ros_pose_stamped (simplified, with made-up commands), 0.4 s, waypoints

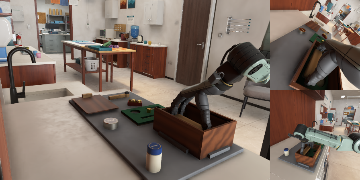R 601 272 79, 11 5 -99, 41 -91 0, 115, tips 19 -14 146, 28 133 145, 5 132 147, -16 127 145. Base. Camera 886 868 371, -16 -95 -28, -99 16 4
pose: {position: {x: 0.6008, y: 0.2723, z: 0.0788}, orientation: {x: -0.976, y: -0.208, z: -0.057, w: 0.013}}
gripper: {position: 0.1152}
thumb: {thumb_x: 0.0191, thumb_y: -0.0136, thumb_z: 0.1463}
index: {index_x: 0.0277, index_y: 0.1327, index_z: 0.1450}
middle: {middle_x: 0.0054, middle_y: 0.1322, middle_z: 0.1466}
ring: {ring_x: -0.0161, ring_y: 0.1267, ring_z: 0.1449}
base: {forward: 0.0000, left: 0.0000, turn_left: 0.000}

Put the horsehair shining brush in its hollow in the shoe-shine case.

pose: {position: {x: 0.6008, y: 0.2725, z: 0.0622}, orientation: {x: -0.976, y: -0.208, z: -0.058, w: 0.013}}
gripper: {position: 0.1121}
thumb: {thumb_x: 0.0180, thumb_y: 0.0104, thumb_z: 0.1493}
index: {index_x: 0.0268, index_y: 0.1088, index_z: 0.1510}
middle: {middle_x: 0.0054, middle_y: 0.1172, middle_z: 0.1486}
ring: {ring_x: -0.0162, ring_y: 0.1273, ring_z: 0.1449}
base: {forward: -0.0001, left: 0.0000, turn_left: 0.000}
